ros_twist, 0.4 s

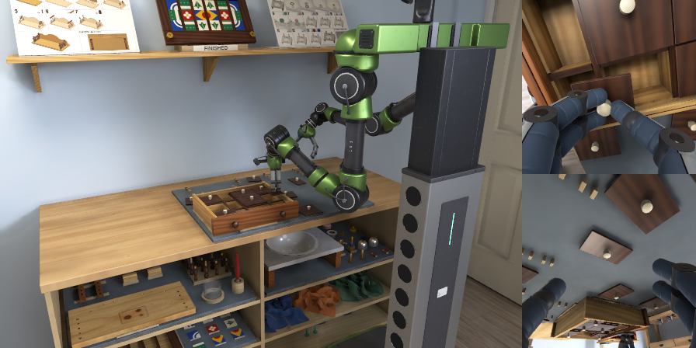R 706 -1 138, -32 38 -87, -77 -64 0, 83, tips 0 -51 146, 12 49 147, -12 50 146. L 404 329 122, 0 -1 -100, 93 -36 1, 2, tips 0 9 146, 12 -11 147, -12 -10 147. Base. Camera -988 1109 723, 84 -43 -32, -46 -89 -1

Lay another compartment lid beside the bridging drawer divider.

right_twist: {linear: {x: 0.000, y: 0.000, z: 0.000}, angular: {x: 0.00, y: 0.00, z: 0.00}}
right_gripper: {position: 0.084}
right_thumb: {thumb_x: 0.000, thumb_y: 0.000, thumb_z: 0.000}
right_index: {index_x: 0.000, index_y: 0.000, index_z: 0.000}
right_middle: {middle_x: 0.000, middle_y: 0.000, middle_z: 0.000}
left_twist: {linear: {x: -0.047, y: 0.227, z: -0.003}, angular: {x: 0.00, y: 0.01, z: 0.11}}
left_gripper: {position: 0.000}
left_thumb: {thumb_x: 0.000, thumb_y: 0.000, thumb_z: 0.000}
left_index: {index_x: 0.000, index_y: 0.000, index_z: 0.000}
left_middle: {middle_x: 0.000, middle_y: 0.000, middle_z: 0.000}
cmd_vel: {linear: {x: 0.000, y: 0.000}, angular: {z: 0.000}}
